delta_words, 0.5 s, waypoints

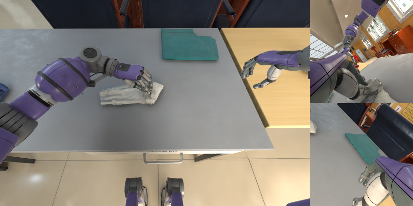R 342 339 288, 1 100 0, -41 1 91, 37, tips 15 21 124, 21 72 125, 4 73 125, -12 72 121. L -28 390 281, 59 79 -15, -76 61 21, 0, tips 15 -38 125, 22 -51 126, 3 -49 126, -13 -47 122. Base. Head 0 60. Camera 1191, 0 87 50, 100 0 0

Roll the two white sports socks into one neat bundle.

R right 0 open 1t500499500i500501500m500500500 L left 2 down 2 away 1 tipaway 1 ccw 1 tipleft 3t504469485i497517492m502505495r499492501 B500500500 E500499
